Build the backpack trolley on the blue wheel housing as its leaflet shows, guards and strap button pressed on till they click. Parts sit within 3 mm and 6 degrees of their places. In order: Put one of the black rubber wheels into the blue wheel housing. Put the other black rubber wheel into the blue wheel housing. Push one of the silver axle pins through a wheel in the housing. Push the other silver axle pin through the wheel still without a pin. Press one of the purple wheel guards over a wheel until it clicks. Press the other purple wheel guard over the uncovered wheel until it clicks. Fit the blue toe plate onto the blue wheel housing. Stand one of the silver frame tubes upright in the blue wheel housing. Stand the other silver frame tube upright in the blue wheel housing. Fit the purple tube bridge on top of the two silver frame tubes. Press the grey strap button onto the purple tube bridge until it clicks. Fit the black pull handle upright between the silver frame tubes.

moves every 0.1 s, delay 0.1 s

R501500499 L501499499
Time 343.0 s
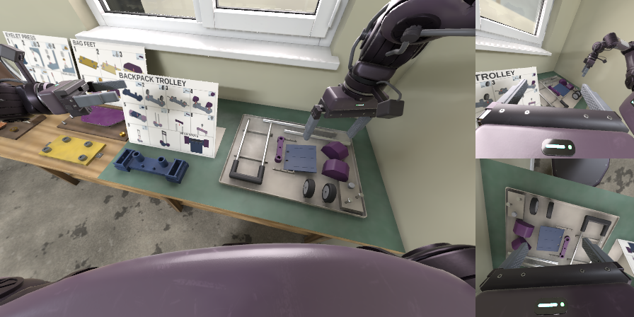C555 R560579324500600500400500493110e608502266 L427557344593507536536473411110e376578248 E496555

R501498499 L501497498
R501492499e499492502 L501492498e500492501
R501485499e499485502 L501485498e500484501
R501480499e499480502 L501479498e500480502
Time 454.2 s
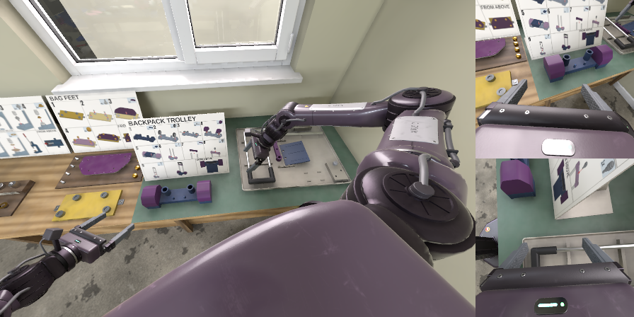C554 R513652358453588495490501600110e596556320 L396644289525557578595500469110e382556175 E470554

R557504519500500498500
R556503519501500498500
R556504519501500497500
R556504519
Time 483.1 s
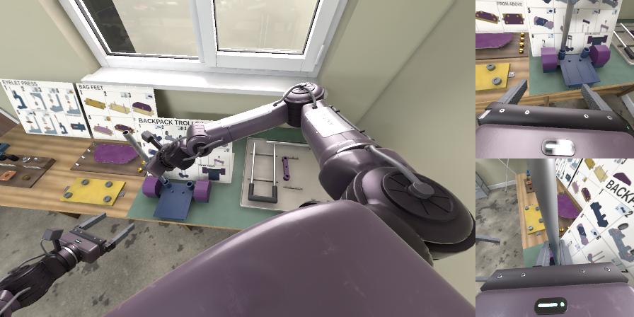C554 R417622334423557528534501594018e543563339 L397644289525557578595500469110e383556175 E470554

hold
hold
hold
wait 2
R503499501
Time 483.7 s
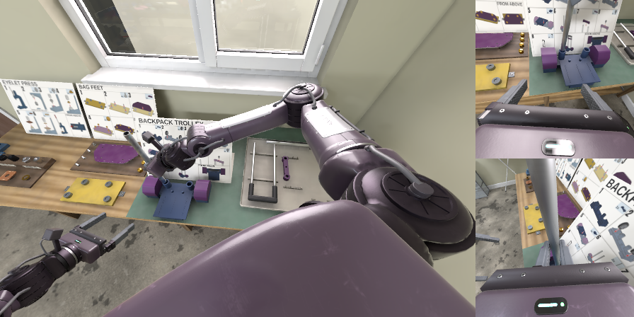C554 R417623334423557528534500594018e543563338 L396644289525557578595500469110e383556175 E470554

hold
hold
hold
R502501501501500500500
R502504501501500499500
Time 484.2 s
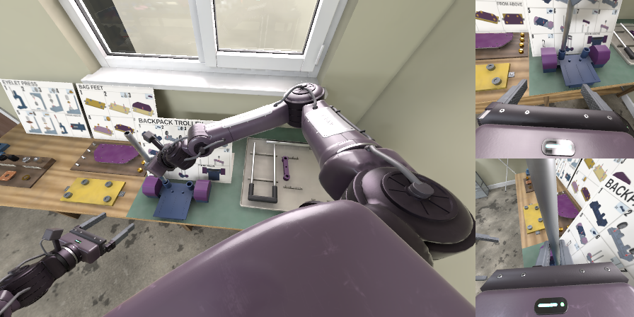C554 R418623335423557528534500594018e544563339 L396644289525557579595500469110e383556175 E470554

R502506501
R501506500
R501507500
R502509499
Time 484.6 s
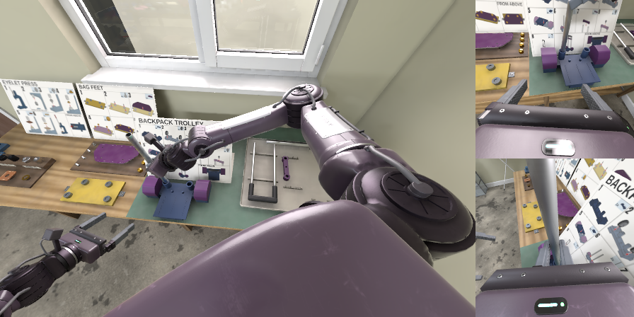C554 R418625335424558528534499594018e543564338 L396644289525557578595500469110e383556175 E470554

R502512500
R502513500
R502514500
R502512500
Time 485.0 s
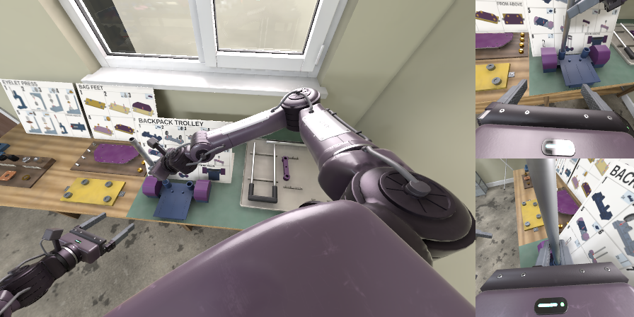C554 R418630335423558528534500594018e543567338 L396644289525557578595500469110e383556175 E470554

R502508500
R502505500
R502503500
hold
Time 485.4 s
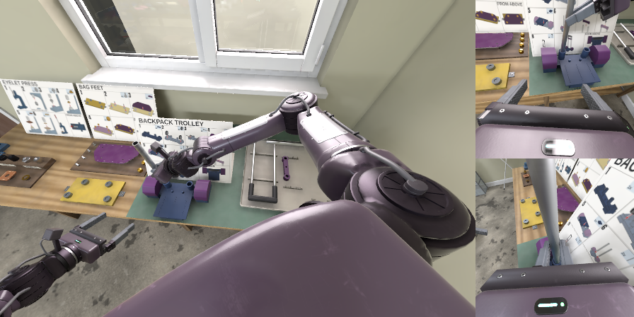C554 R418635335423558528534500594018e542569337 L397644289525557579595500469110e383556175 E470554

hold
R502499500501500499518
hold
hold
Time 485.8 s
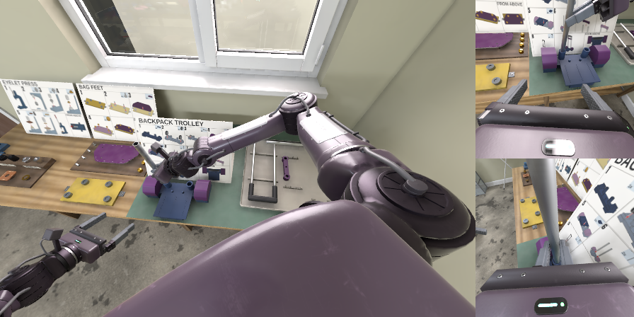C554 R418635335423558528534499594018e542569337 L396644289525557579595500469110e383556175 E470554

hold
hold
R501499499500500500500
hold
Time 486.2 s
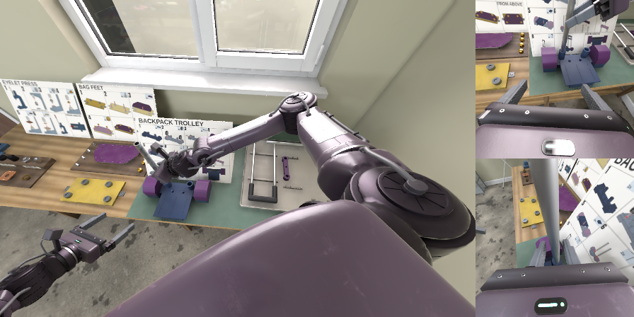C554 R418635336424558528534499594036e542568337 L396644289525557579595500469110e383556175 E470554

hold
hold
hold
hold
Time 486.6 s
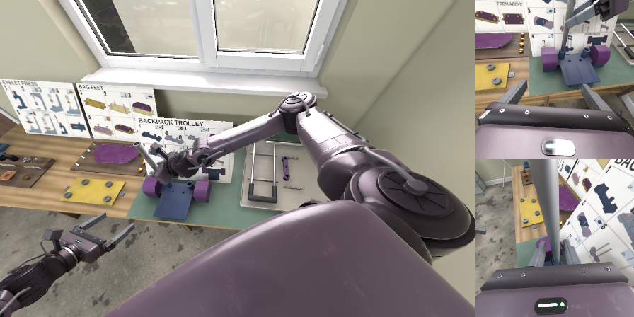C554 R418635335424558528534499594036e542569337 L396644289525557579595500469110e383556175 E470554

hold
hold
hold
hold
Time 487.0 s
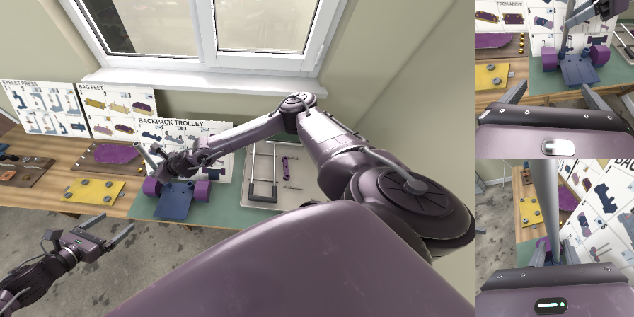C554 R418635335424558528534499594036e542569337 L396644289525557579595500469110e383556175 E470554

hold
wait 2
R503499499
R508494497
R514489495
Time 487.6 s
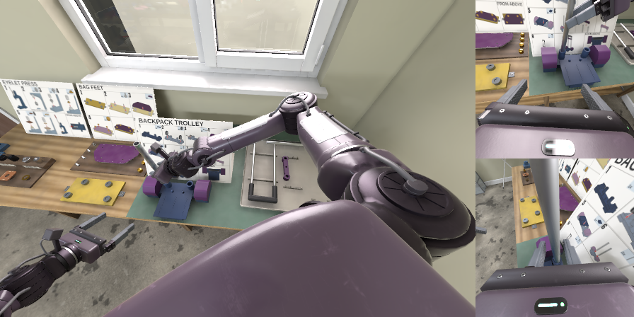C554 R419635335424558528534499594036e542569337 L396644289525557578595500469110e383556175 E470554

R521485494500501500500
R529484493499503500487
R541489500498513501500
R552495509496523501500e532501497
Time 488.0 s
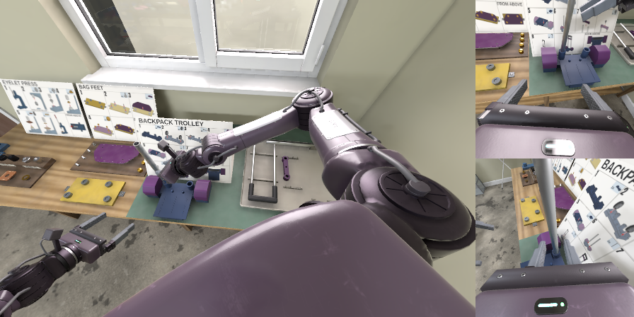C554 R429629333425558531539500592036e550566338 L397644289525556579595500469110e383556175 E470554

R559501514495528501500e532503495
R561504516495530501500
R560506518495531501500
R559507521496531501500
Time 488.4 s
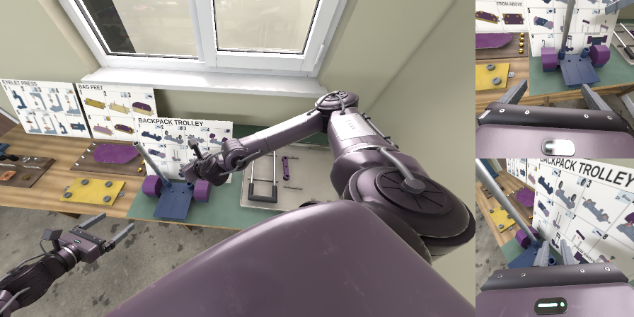C554 R454629339443560555573507568023e565567336 L396644289525557579595500469110e382556175 E470554

R554508521496528501500
R549509519496526501500
R547509518496525501500
R544509518496523501500
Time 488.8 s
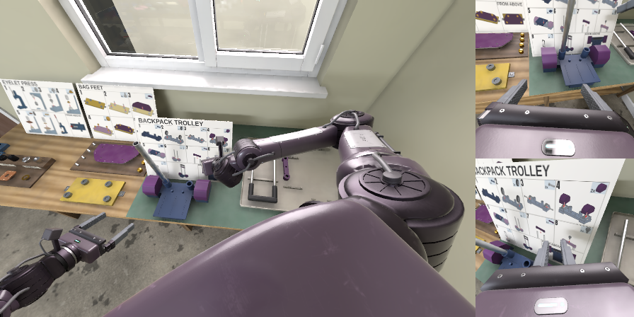C554 R476632347467564570594512533023e577576329 L396644289525557578595500469110e382556175 E470554

R543509518497522500500
R545510519497524500500
R547511520496525501500
R550512522496527501500
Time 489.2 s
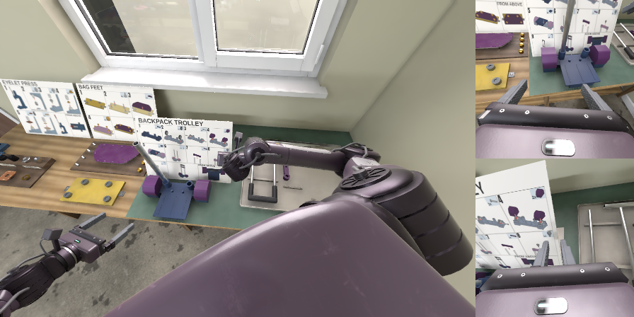C554 R495636356492568573599514498023e584593314 L396644289525557578595500469110e382556175 E470554

R553513524495529501500
R556515524495530501500
R557516524495531501500
R555516525495531501500
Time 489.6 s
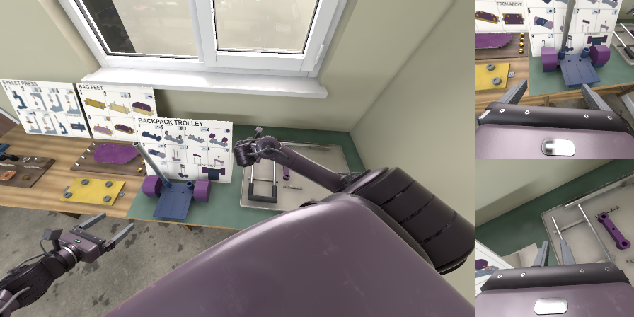C554 R518642367521573565589514456023e585606296 L396644289525557578595500469110e382556175 E470554

R554517526495531501500
R552518527495531501500
R551518528495531501500
R549518528495530501500
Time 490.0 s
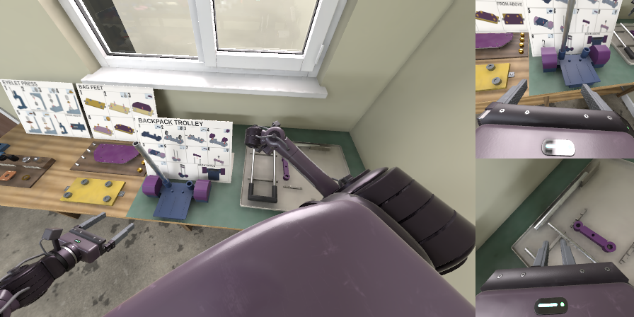C554 R541649378545578543559511420023e578613292 L396644289525557578595500469110e382556175 E470554

R547519529495530501500
R544520531495529501500
R539520532496527502500
R535519531497525502500
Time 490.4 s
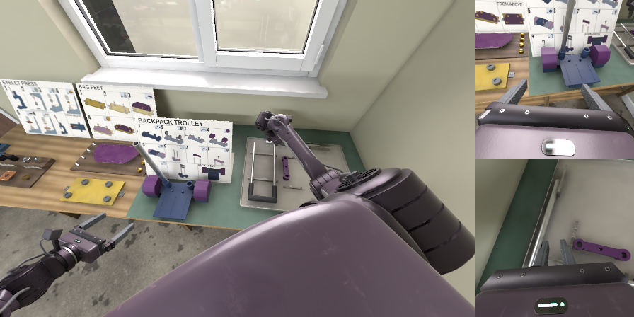C554 R562658392557581513518504402023e570611303 L396644289525557578595500469110e382556175 E470554

R529517526497521501500
R522512519498516500500
R513506510500508500500
hold
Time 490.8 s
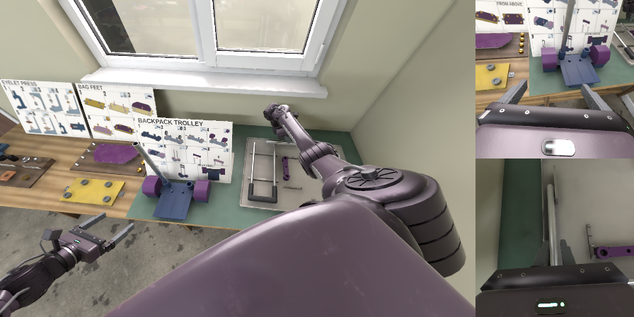C554 R573665402557582493489499401023e562599320 L396644288525557578595500469110e382555174 E470554

R501500499
hold
hold
hold
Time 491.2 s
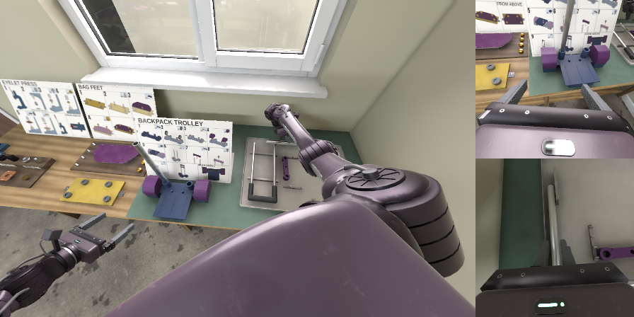C554 R574665402557582493488500401023e561598321 L396644289525557578595500469110e382555175 E470554

hold
hold
R498499498
hold
hold
